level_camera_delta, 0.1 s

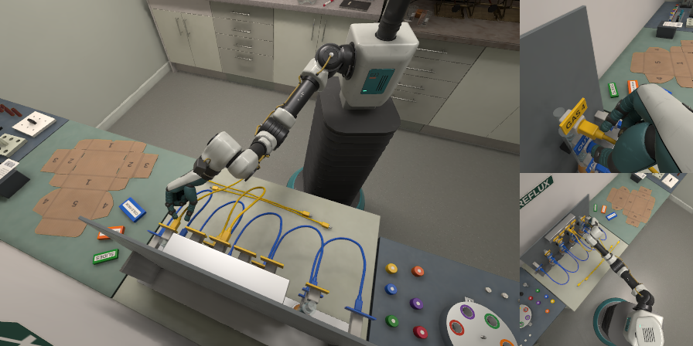R -239 584 270, -12 75 -65, -98 0 18, 9, tips 15 30 124, 15 64 125, 7 44 69, -10 40 62, -21 40 56. Base. Camera 1679, -3 82 57, 100 4 0

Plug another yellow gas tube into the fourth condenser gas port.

R505476510500496499506t500496500i499506500m500500501r500500502l500500502 B500500499
